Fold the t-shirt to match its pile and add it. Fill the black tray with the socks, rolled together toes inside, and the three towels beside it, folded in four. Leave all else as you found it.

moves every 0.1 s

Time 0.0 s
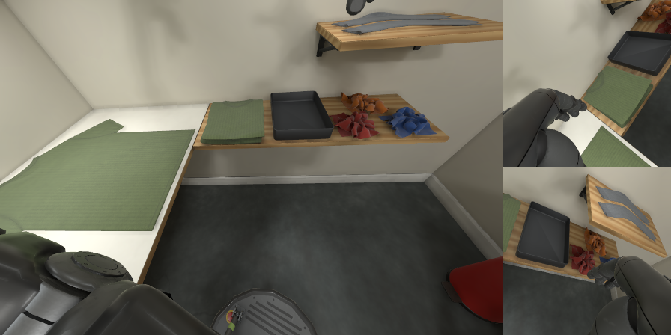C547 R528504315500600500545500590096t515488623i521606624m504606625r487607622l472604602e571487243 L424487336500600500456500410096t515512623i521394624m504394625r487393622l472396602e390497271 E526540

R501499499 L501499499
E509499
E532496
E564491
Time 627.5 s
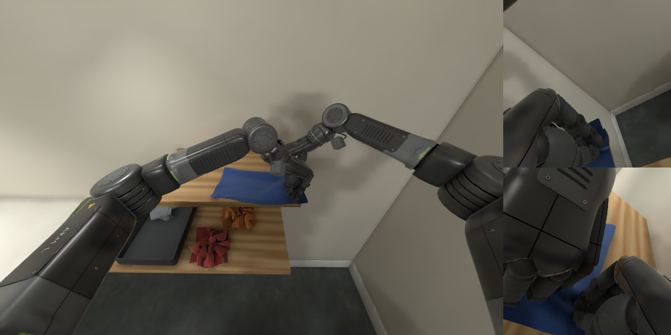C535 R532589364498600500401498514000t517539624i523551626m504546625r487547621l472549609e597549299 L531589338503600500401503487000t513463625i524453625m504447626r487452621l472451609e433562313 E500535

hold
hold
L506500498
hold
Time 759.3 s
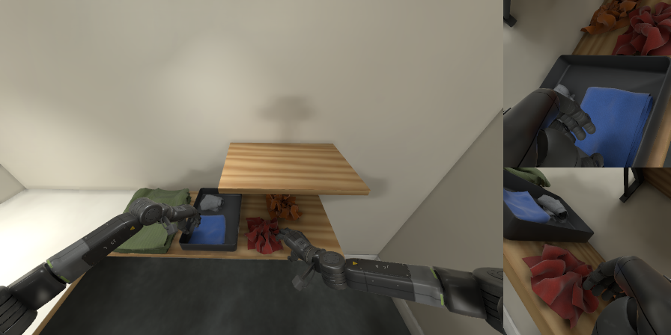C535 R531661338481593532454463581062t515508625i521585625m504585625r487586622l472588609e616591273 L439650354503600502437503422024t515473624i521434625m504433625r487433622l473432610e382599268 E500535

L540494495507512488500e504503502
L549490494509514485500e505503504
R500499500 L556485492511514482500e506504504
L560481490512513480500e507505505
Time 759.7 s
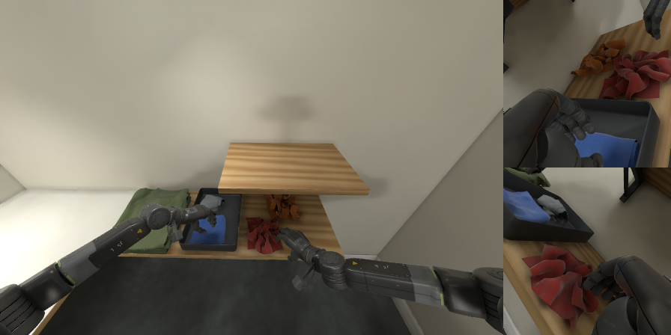C535 R531661338481593532454463581062t515508625i521585625m504585625r487586622l472588609e616591273 L458646352523597511427524436024t515473624i521434625m504433625r487433622l473432610e384600270 E500535

L562477490514511478500e508505505
R500499499 L559474491514507477500e508506506
L554473492514502477500e509506506
L546476494512497479500e510507506
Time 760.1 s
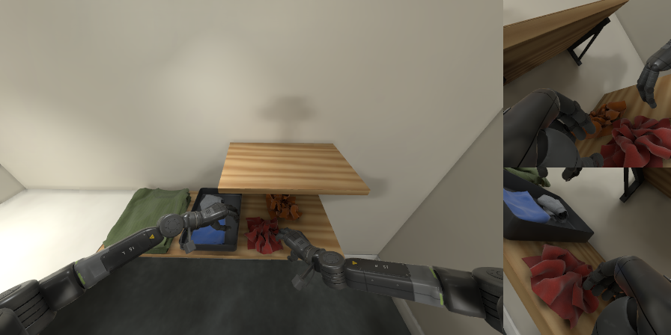C535 R531661338481593532454463581062t515508625i521585625m504585625r487586622l472588609e616591273 L483636349552582524433557452024t515473624i521434625m504433625r487433622l473432610e387602272 E500535

L537480497510492482500e511507506
L530488500507488486500e511507506
L522498501503484491500e511507506
L514510500499483497500e511507506
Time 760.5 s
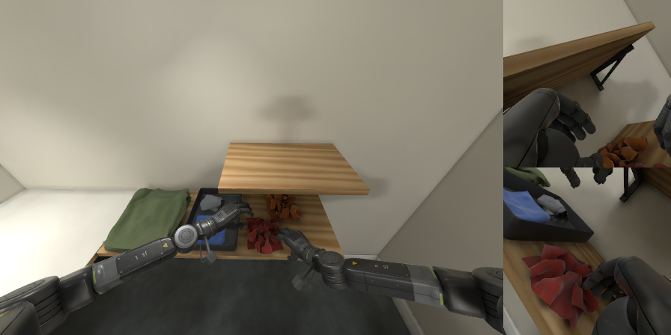C535 R531661338481593532454462581062t515508625i521585625m504585625r487586622l472588609e616591273 L495631349563568538451572451024t515473624i521434625m504433625r487433622l473432610e391605275 E500535

L508521497495483503500e510506505
L503529493492484508500e510505505
L499535488490486512500e509504505
L497537484489489515500e508503506
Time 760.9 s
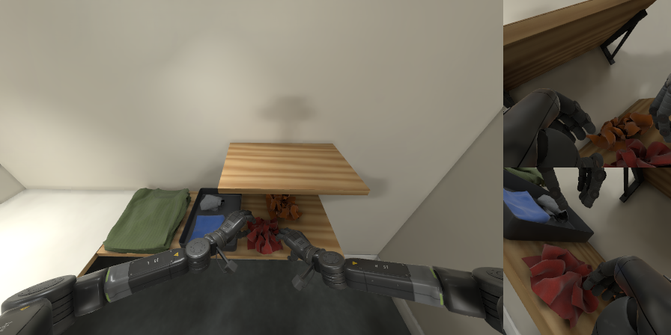C535 R531661338481593532454462581062t515508625i521585625m504585625r487586622l472588609e616591273 L497640348549574546461566436024t515473624i521434625m504433625r488433622l473432610e395607277 E500535

L495536481489492516500e507502506
L495533479489495515500e506501505
L495527480491497513500e505501504
L495520484493498511500e504501503
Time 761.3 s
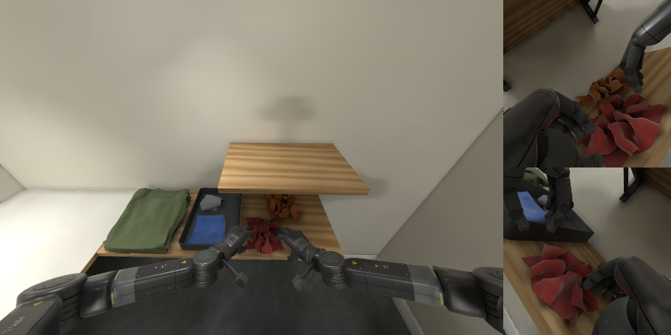C535 R531661338481593532454462581062t515508625i521585625m504585625r487586622l472588609e616591273 L495656339526589537456545422024t515473624i521434625m504433625r488433622l473432610e397608279 E500535

L496513488495499508500e503500502
L498506493497500504500e501499501
hold
hold
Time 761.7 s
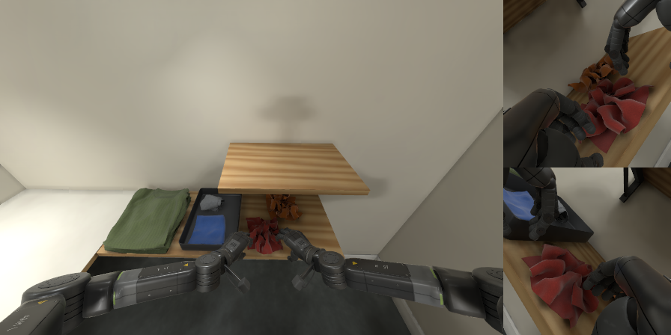C535 R531661338481593532454462581062t515508625i521585625m504585625r487586622l472588609e616591273 L493660336519593532453538420024t515473624i521434625m504433625r488433622l473432610e398608279 E500535

hold
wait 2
L498496500
L498494500
hold
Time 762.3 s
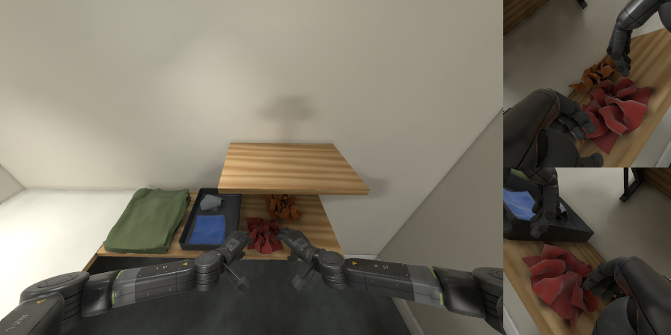C535 R531661338481593532454462581062t515508625i521585625m504585625r487586622l472588609e616591273 L493659336519593532453538420024t515473624i521434625m504433625r488433622l473432610e397607279 E500535

hold
hold
R500500498t500494500i500506500m500506500r500506500l500503500 L500500499t500506500i500494500m500494500r500494500l500494500
R501502497 L500502499t500511500i500488500m500489500r500489500l500488500
R501505495 L501505499t500516500i500484500m500484500r500485500l500485500
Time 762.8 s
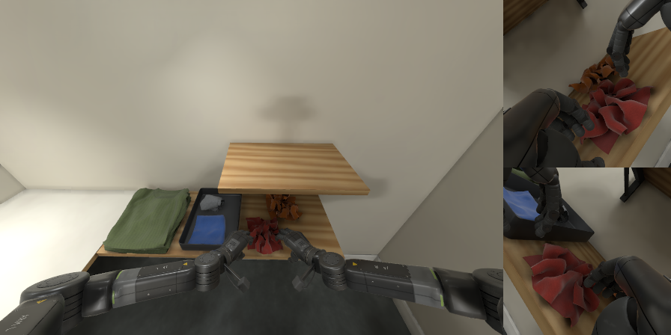C535 R531662337481593533454462581072t515504625i521590625m504590625r487591622l472591609e616591273 L493660336519593532453538420039t515480624i521426625m504426625r487425622l473423610e398608279 E500535

R502506495l500503499 L501508499t500518500i500483500m500483500r500484500l500483499
R502507495500501500500 L501510499t500515500i500486500m500485500r500486500l500487498
R502507496 L501510499r500490500
R501508497 L501509499l500497499
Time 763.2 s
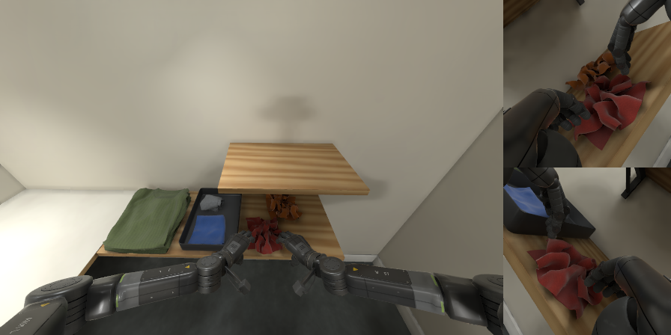C535 R532665336481593533455462581073t515503625i521591625m504591625r487591622l472593608e616593271 L494664336519593532453538420072t515497624i521409625m504409625r487409622l473409609e399610278 E500535

R500508498 L501509499
R500508498 L500510499
R500508498 L499510499
R500509500 L499510500
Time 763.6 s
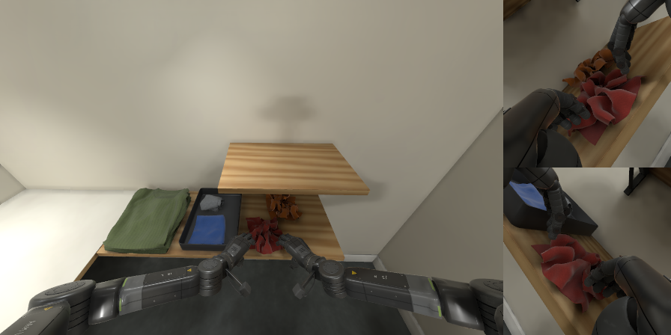C535 R532668335481593533455462581073t515503625i521591625m504591625r487591622l472593608e615596270 L494668336519593532453538420074t515498624i521409625m504408625r487408622l472407608e400612277 E500535

R499510500 L500511500
R499511501 L500511501
R500510502 L500511502
R500510503 L499509503
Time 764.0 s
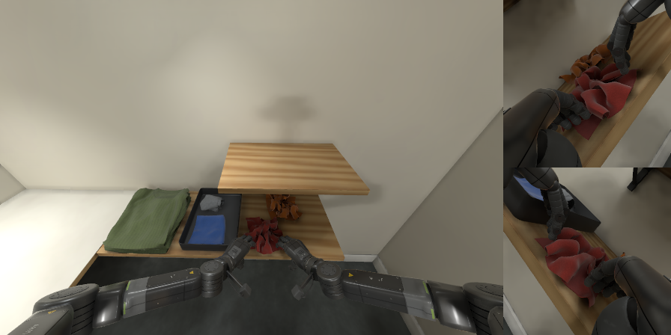C535 R532673336481593533455462581073t515503625i521591625m504591625r487591622l472593608e613599270 L494672337519593532453538420074t515498624i521409625m504408625r487408622l472407608e402614276 E500535

R500509503e495504503 L499509504
R499506505 L500506505
R499504507 L500504506
R499502507 L499502507e503497506
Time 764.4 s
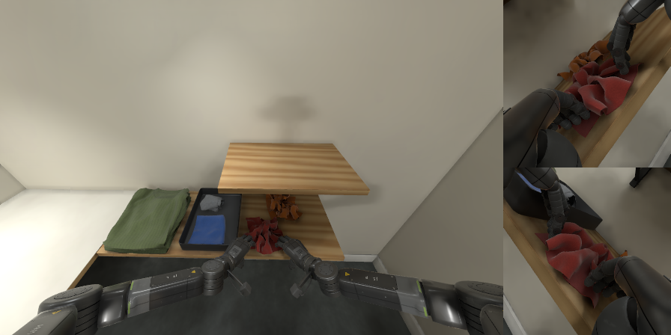C535 R532676339481593533455462581073t515503625i521591625m504591625r487591622l472593608e612600271 L494675339519593532453538420074t515498624i521409625m504408625r487408622l472407608e403615276 E500535

R500501507 L499501507
R500500506 L500500506
R500500504 L500500504
hold
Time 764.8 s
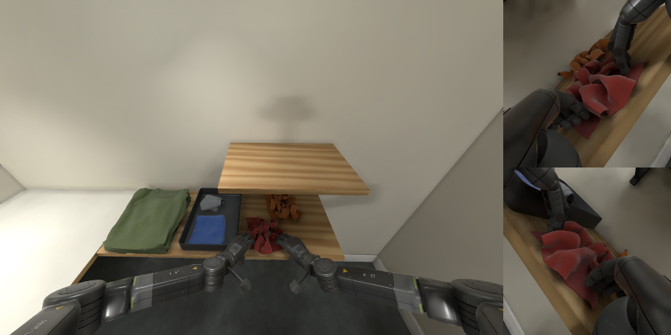C535 R532677341481593533455463581073t515503625i521591625m504591625r487591622l472593608e611600272 L494676342519593532453538420074t515498624i521409625m504408625r487408622l472407608e404614278 E500535

hold
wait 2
L499500499
L499502499
L499502499
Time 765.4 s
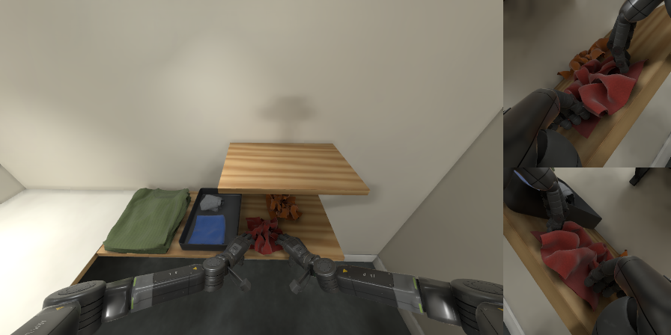C535 R532676341481593533455462581073t515503625i521591625m504591625r487591622l472593608e611600272 L494676342519593532453538420074t515498624i521409625m504408625r487408622l472407608e404614278 E500535

hold
hold
R500502500 L500501499
R500504500 L500503499
R499504499 L500503499
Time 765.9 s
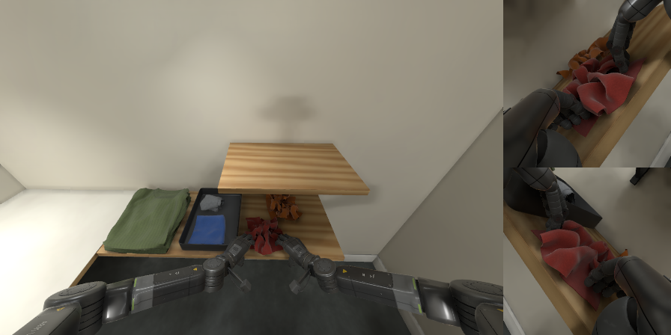C535 R532677341481593533455462581073t515503625i521591625m504591625r487591622l472593608e610601272 L494677342519593532453538420074t515498624i521409625m504408625r487408622l472407608e405615277 E500535

L499502499
R501501496502499500500 L498502497501500500500
R503502494504499501500 L496502494503500499500
R505503491505500502500m501499500 L494503491505500498500m501501501
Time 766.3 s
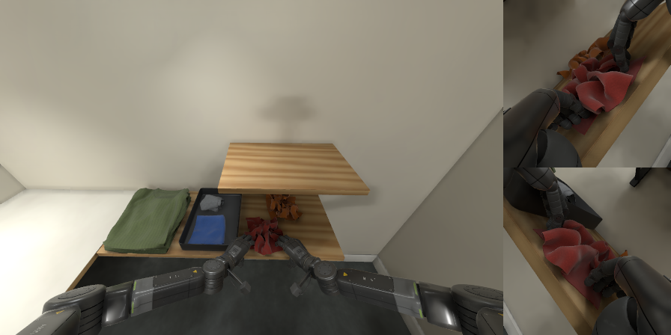C535 R533678340481592535454460579074t515503625i521592625m504592625r487592622l472593608e611603269 L493678341520592534453539421075t515498624i521408625m504407625r487408622l472406608e404616275 E500535

R506503489506500503500 L493503489506499497500m501502501
R506503488506500504500 L493503488506499496500
R507503488507500504500 L493504487506500496500m500502500
R507503488507500504500m500498501 L492504488507500495500i500501500
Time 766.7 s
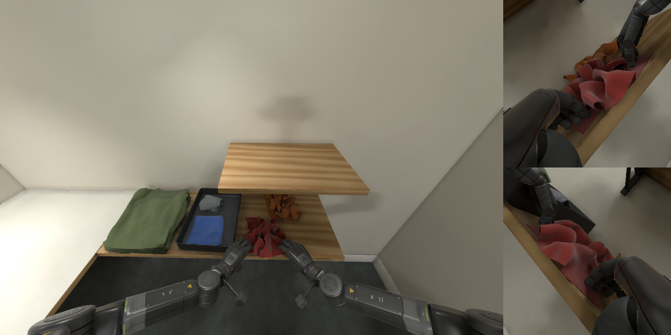C535 R535679336476587543457451576075t515502625i521592625m504592625r487592622l472593608e612608260 L491679337524588542456548424074t515498624i521408625m504408626r487408622l472406608e402620267 E500535

R507504488507500504500 L492504488507500496500
R507504489507500504500 L492504488507500496500l500501500
R506504489506500503500 L493504489506500496500
R505503491505500503500m500497500 L493504491505500496500
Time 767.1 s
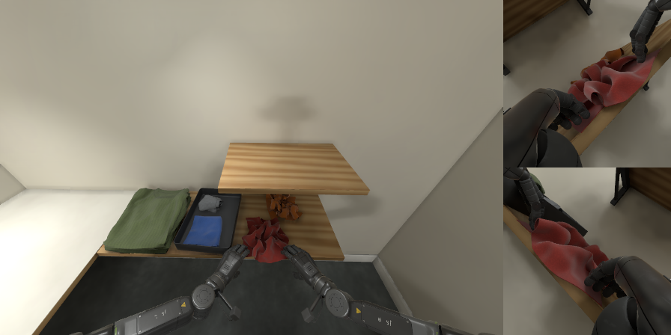C535 R537680332472581551459442570075t515502625i521592625m504593626r487592622l472593608e612611253 L489680333529582550458557429074t515498624i521408625m504408626r487408622l473408608e402624256 E500535

R503502493504500503500 L495503493504500497500l500501501
R502502496m499497499 Lm499502499l500500501
Rm499497499 L498501498l500501501
Ll500499500
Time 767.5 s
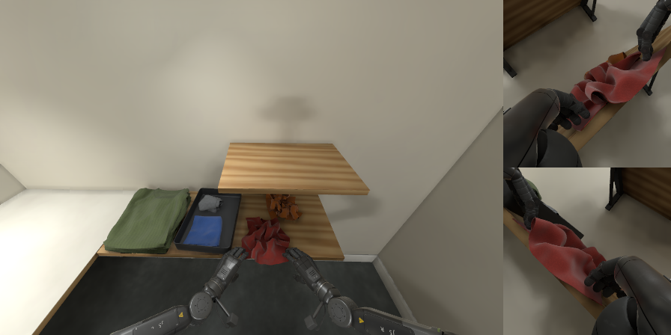C535 R538681331470579554461438568074t515502625i521592625m504592625r487592622l472593608e612611252 L488681332531579553460561432074t515498624i521408625m504409625r487408622l473408608e402626253 E500535

R500500500m500497500
Li500502500
Rt500504500i500494500m500494500r500495500l500496501 L500500501501500500500t500495500i500506500m501506500r500504500l500505501
R499499500 L500499501m501506501l500505501
R499498501500500500500l500496501 L501498502t500495500i500506500l500505501
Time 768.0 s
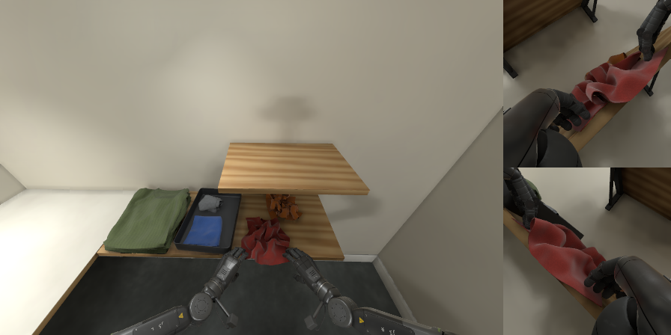C535 R538681330470579554461438568069t515505625i521589625m504590625r487588622l472590609e613611252 L488680332531579554460562432068t515494624i521411625m504411625r487411622l473414610e402626252 E500535

R499499501t500504499i500494500m500495500r500495500l500493500 L501498502t500496500i500506500m500505500r500504500l499500499
R498499502i500494500m500495500r500495500 L501498502500500500500t500496500i500506500m500505500r500504500l499498499
R498498502500500501500t500504500i500494500m500495500r500495500l500495500 L502498502t500496500i500506500m500505500r500504500l499497498
R498498502t500506500i500494500m500495500r500495500l500494500 L502498502t500496500i500506500m500505500r500505500l499497498
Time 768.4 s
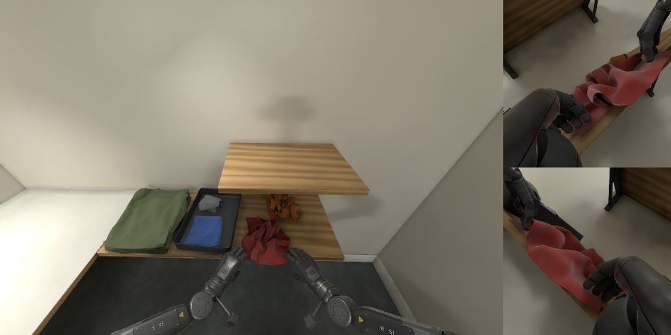C535 R538680331469578554461438568061t515509624i521585625m503585625r487582622l472583609e612611252 L488680332531578554460562432059t515490624i521416625m504416625r487415622l474418611e402626253 E500535

R498498502i500495500m501495500r500495500l500494500 L502498502501500499500t500496500i500506500m500505500r500505500l499497498
R498498503t500505500i500495500m501495500r500495500l500494500 L501498502t500496500i500505500m500505500r500505500l499492498
R498498502501500500500t500504500i500495500m500495500r500495500l500494500 L501498502t500496500i500505500m500505500r500505500
R498498502t500504500i500495500m500495500r500495500l500494500 L501498503t500496500i500505500m500505500r500505500
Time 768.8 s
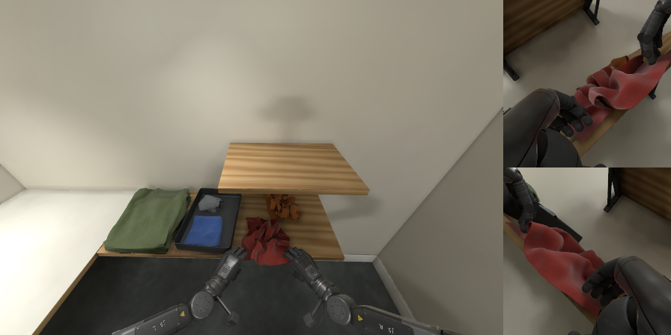C535 R537679332469578555462437568050t515515624i521580625m504581625r487576622l472575609e612611252 L489679333532578555461563433049t515485624i521421625m504421625r488421622l473412610e402626253 E500535

R498498502t500504500i500495500m500495500r500495500l500494500 L501498503t500496500i500505500m500505500r500506500
R498498502t500504500i500495500m500495500r500494500l500495500 L501498502501500500500t500496500i500504500m500505500r500506499
R498498502t500504500i500495500m500495500r500494500l500495500 L501498502t500496500i500505500m500505500r500506499
R498498502t500504500i500495500m500495500r500494500l500495500 L501498502t500496500i500504500m500505500r500506500
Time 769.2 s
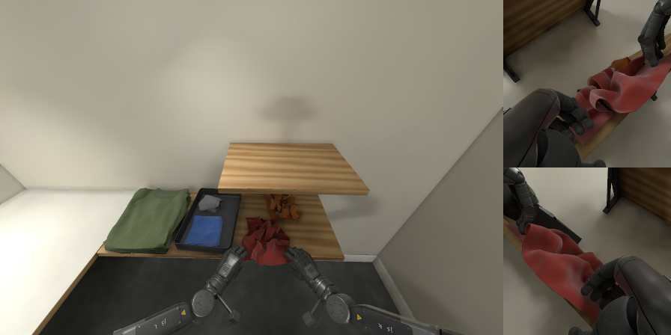C535 R537678332469577555462437567042t515519624i521576625m504576625r487571622l472569609e612611253 L489678334532577555461564434041t515481624i521426625m504425625r488427622l473410609e403626253 E500535

R498498502500500500500t500504500i500495500m500495500r500494500l500495500 L501498502t500496500i500504500m500505500
R498498502t500504500i500495500m500495500r500494500l501495500 L501498502t500496500i500504500m500506500r500504500
R498498502501500501500t500504500i500495500m500495500r500494499l501495500 L501498502501500499500t500496500i500504500m500506500r500505500
R498498502t500504500i500495500m500495500r500493499l500495500 L501498502t500496500i500504500m500506500r500505500
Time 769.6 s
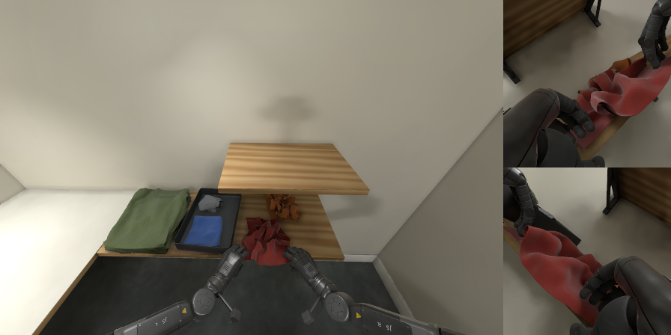C535 R536677333469577556462436567030t515524624i521569625m504570625r487565622l473562609e612611253 L490677335532577556461564434030t515476624i521431625m504431626r488434622l472410609e403626254 E500535

R499498502t500504500i500495500m500495500r500493499l500495500 L501498501t500496500i500504500m500506499r500505500
R499497502t500504500i500495500m500495500l500495500 L501498501t500496500i500504500m500507499r500505500
R498497502t500504500i500495500m500495500r500501500l500495500 L501498502t500496500i500505500m500506499r500505500e500499504
R498497502t500504500i500495500m500494500r500502500l500495500 L501497502501500500500t500496500i500505500m500506500r500505500e500498504
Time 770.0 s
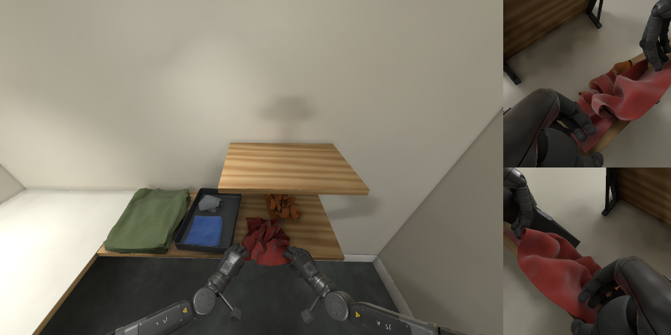C535 R536677334468577556462436566021t515529624i521564626m504565626r487559621l472556609e612611253 L491676335532576556461565434020t515471624i521436625m504436626r488440622l472410609e403626254 E500535

R498497502t500504500i500494500m500494500l500495500 L501497502t500496500i500505500m500506500r500505500
R498497502501500500500t500505500i500494500m500494500l500495500 L501496502t500496500i500505500m500506500r500505500
R498496502t500505500i500494499m500494499 L501496502500500499500t500496500i500505500m500507499r500506500
Rt500505500i500493499m500493499 Lt500496500i500505500m500507499r500506500
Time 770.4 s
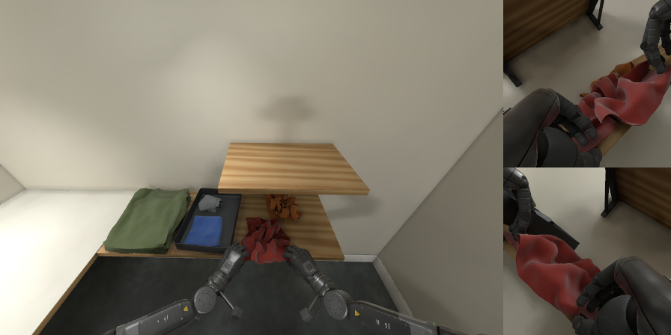C535 R535676335468576557462435566011t515533624i521559626m504560626r487561622l472551609e612611253 L491675336532576557461565435010t515467625i521442625m504442626r488445622l472410609e403626255 E500535

R499497501t500505500i500494500m500494500 L500498501t500496500i500505500m500506500r500506500
R499497501t500505500m500495500 L500498500t500496500i500505500m500506500r500505500
R499497500t500505500i500495500m500494500 L500498500t500496500i500506500m500506500
Rt500505500i500494499m500493499 Lt499495500i500506499m501507499
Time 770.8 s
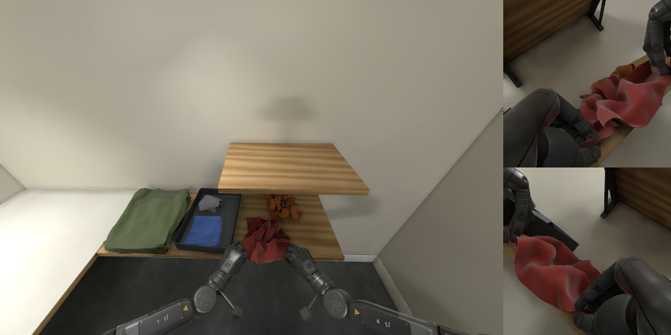C535 R535675335468576557462435566000t516538625i521553626m503553626r487561622l472549609e612611253 L491674336533575557462566435001t516463625i521447626m503448627r488453622l472410609e403626255 E500535

R500499500500500501500t499507500i500494498m501493499 Lt499494499i500506498
Rt500508499 L499500499500500500500t500492499
Rt500511497i499493498m501495498r500499500 Lt500493499i499503499m500504498
Rt501520493i498490496m500493496r501498499 Lt501488496i499506498m500506497
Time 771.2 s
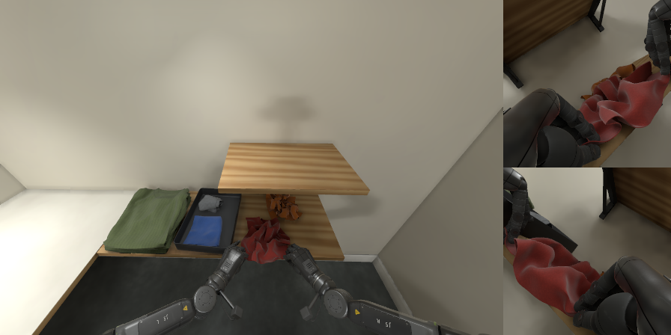C535 R535674335468576557463434566000t515537626i522550626m504551627r487561622l472549609e612611253 L491674336533575557462566435000t515462626i522448626m504449628r488453622l472410609e403626255 E500535

Rt502526490i498487495m501491496r501497499 Lt502482493i498511496m500508496
Rm501491496 Lt502478491i499513495m501509495l500501500
Rr500499500 Li499513495
R499501499
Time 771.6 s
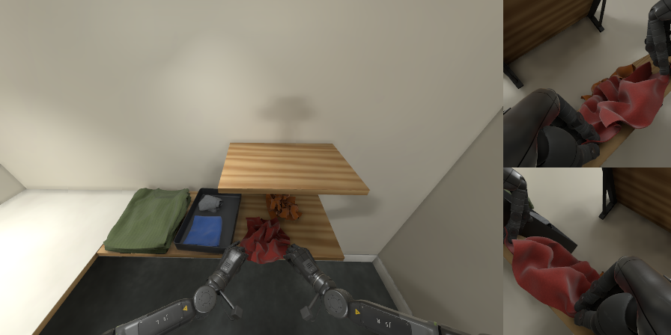C535 R535674335468575557463434566000t514539626i521551626m504550627r488559621l472549609e612611253 L491674336533575557462566435000t515460625i522448626m503451626r488453622l472411609e403626255 E500535

Ll500501500
Rr500499500 Ll500502501
hold
hold
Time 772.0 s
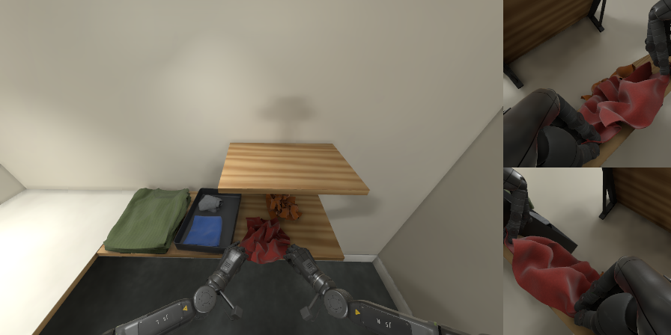C535 R535674335468575557463434566000t514539626i521551626m504550627r488558621l472549609e612611253 L491674336533575557462566435000t515460625i522449626m504451626r488453622l472412610e403626255 E500535

R500494497 L501494495l500499500
R502486494500499499500 L503487491499501500500l500498499
R505476494499498499500 L505476491499502500500
R508469494499498499500 L505469494498503500500
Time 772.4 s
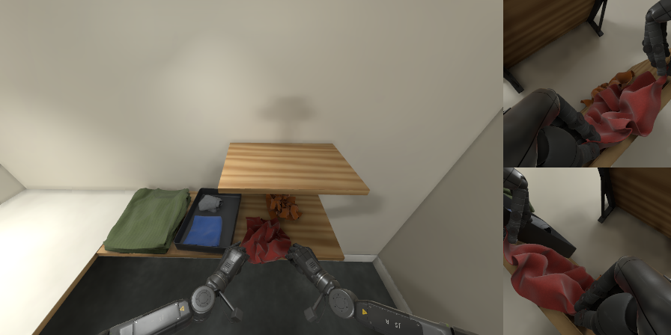C535 R536668333467576556461435566000t514539626i521551626m504549627r488558621l472549609e615608252 L493668333534576556461565435000t515460625i523449626m504451626r488454622l472413610e401625255 E500535

R511465496498498499500 L505465497498503501500e486484517
R514464497498498499500 L505464499497503501500e486482522
R516464499497497498500 L504463500497502502500e488481523
R516464500497497498500 L504464500497502502500e490481522
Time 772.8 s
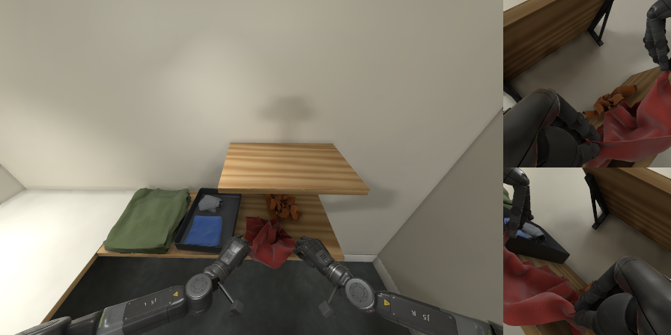C535 R542654331468579552458439567000t514539626i521551626m504549627r488558621l472549609e623597250 L495654332534579552457562434000t515460625i523449626m504451626r488454622l472414610e396618262 E500535

R516464501497497498500 L505464500497503502500e492480524
R516465501497497498500 L505466501497503502500e494480524
R517464502497497498500 L506464502497503502500
R516464503497497498500 L506464503497503502500
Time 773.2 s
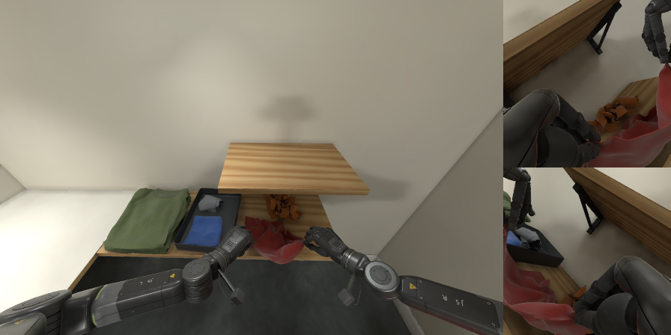C535 R548642332468581548454442567000t514539626i521551626m504549627r488558621l472549609e630583248 L497642332534581548453558433000t515460625i523449626m504451626r488454622l472414610e393610271 E500535

R515464503497497498500 L506464503497504502500
R514464503497497498500 L506465503497504502500
R512466502497497498500 L505466502497503502500e500476524
R511468502497497498500 L504468502497502502500e501476523
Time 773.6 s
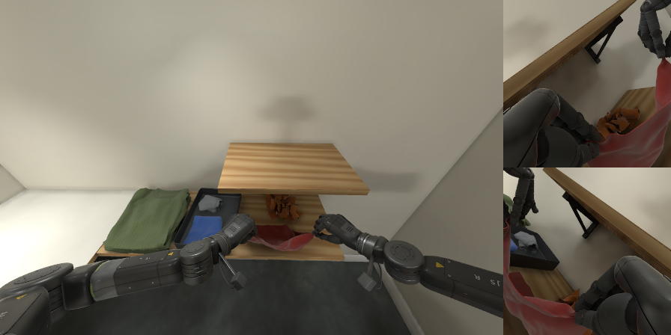C535 R555626333468585543449447567000t514539626i521551626m504549627r488558621l472549609e633570246 L500626333533584542448554433000t515460625i523449626m504451626r488454622l472414610e393602281 E500535

R508473502 L503473502498502502500
R506478502499498499500 L503479501499502501500
R504483500 L502482500499501500500
R503484500499499499500 L501484500499501500500
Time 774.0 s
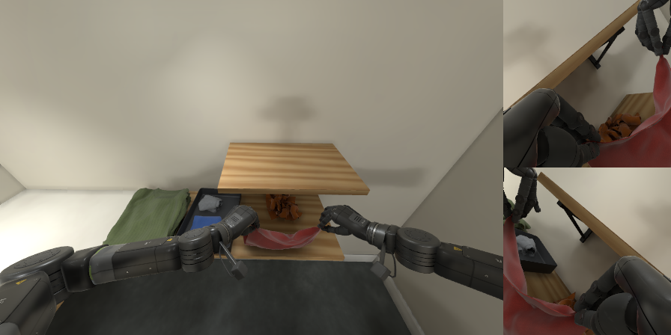C535 R557619333468586541447448567000t514539626i521551626m504549627r488558621l472549609e634562244 L501619334533586540446552433000t515460625i523449626m504451626r488454622l472414610e393595286 E500535

R503484500 L501484501499501501500
R503484501499499499500 L501485501
R503485501 L501485500499501501500l500497499
R503485501499499499500e500488499 L501486500
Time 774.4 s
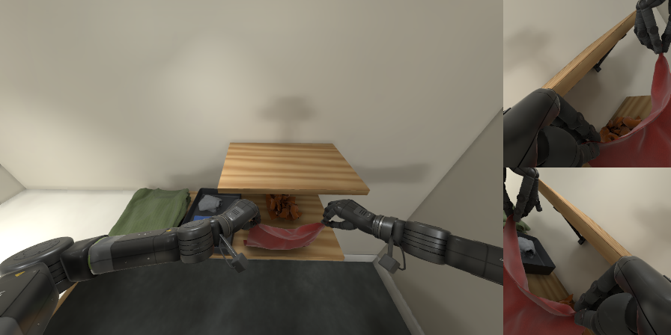C535 R559613334469587539445450567000t514539626i521551626m504549627r488558621l472549609e635557244 L502613334532587538444550433000t515460625i523449626m504451626r488454622l472413610e394591289 E500535

R503485501e500489498 L501485500
R503486501499500499500e501493496 L501486500499501500500
R503483501499499499500e501498494 L501484501
R504478500498498499500e501504490 L502478501499501501500
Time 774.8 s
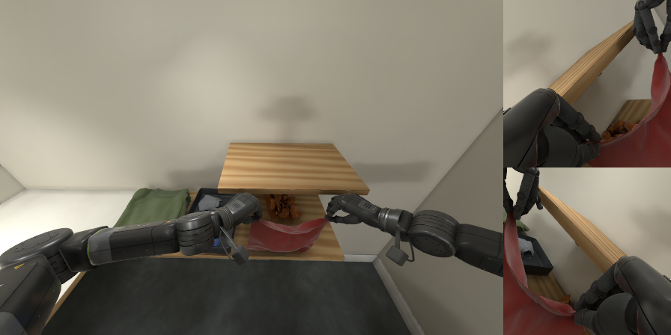C535 R561607334470588538445452568000t514539626i521551626m504549627r488558621l472549609e635554242 L503607334532587537443549433000t515460625i523449626m504451626r488454622l472413610e395588292 E500535

R504470500498497499500 L503471501499502502500
R504468500499497498500 L503468501498502502500e504474513
R504470500499498498500 L502470501498502501500e504473512
R503475501499499499500 L501476501e503480508
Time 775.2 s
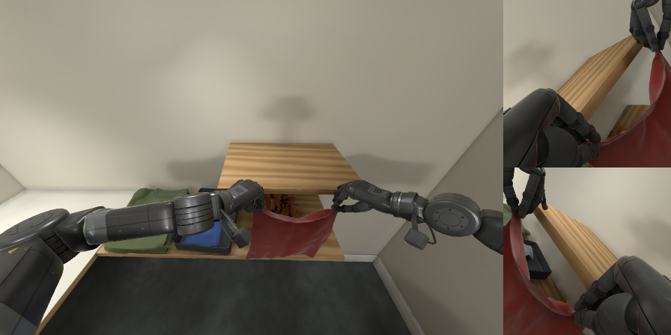C535 R563595334470589535441454567000t514539626i521551626m504549627r488558621l472549609e635555239 L504595335531589534441546434000t515460625i523449626m504452626r488454622l472413610e396578297 E500535

R501481500499499499500 L501483500499501501500
R499488500 L500489500
R499495499
hold
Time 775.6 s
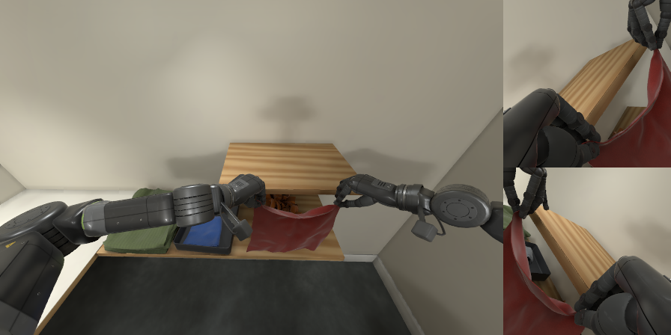C535 R563592334471589534440455567000t514539626i521551626m504549627r488558621l472549609e635555238 L505592335530589533440545434000t515460625i523449626m504452626r488454622l472412610e397575299 E500535

hold
hold
L499499499
hold
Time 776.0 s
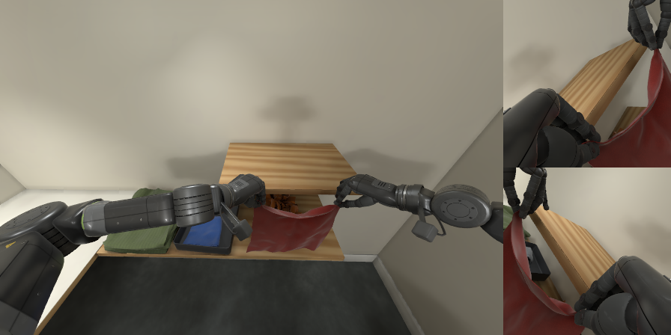C535 R563592334471589534441455567000t514539626i521551626m504549627r488558621l472549609e635555238 L505592335530589533440545434000t515460625i523449626m504452626r488454622l472412610e397575299 E500535

R498500500
hold
hold
hold
